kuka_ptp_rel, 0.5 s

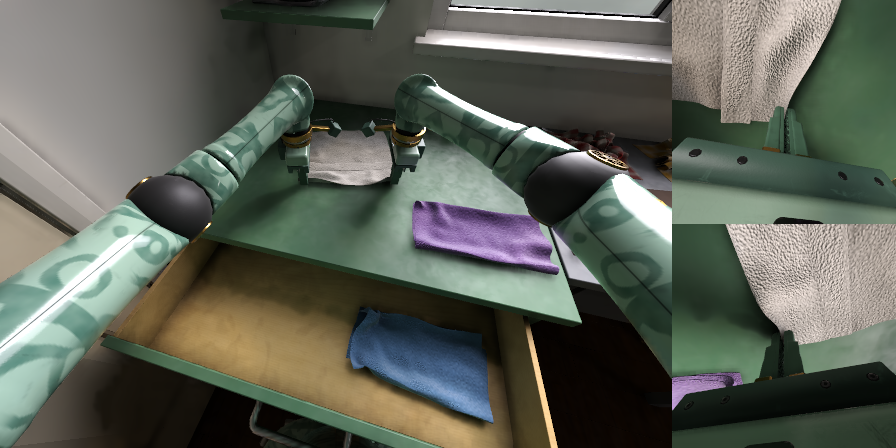R joints 96 14 -77 48 106 -105 -23, 701 -155 776, 7 0 -100, 100 -1 7, 3. L joints 88 -1 -49 41 83 -117 -19, 698 84 776, 7 -1 -100, -100 -3 -7, 3. Torso joints 170. Base. Head 0 52. Camera 222 0 1193, 61 0 -79, 0 -100 0

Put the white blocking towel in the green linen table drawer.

R: PTP_REL {A1 3.92, A2 6.75, A3 1.05, A4 15.10, A5 -0.01, A6 -1.90, A7 8.17}
R: GRIP(0.0)
L: PTP_REL {A1 0.52, A2 4.54, A3 1.55, A4 15.82, A5 4.91, A6 -9.43, A7 10.56}
L: GRIP(0.0)
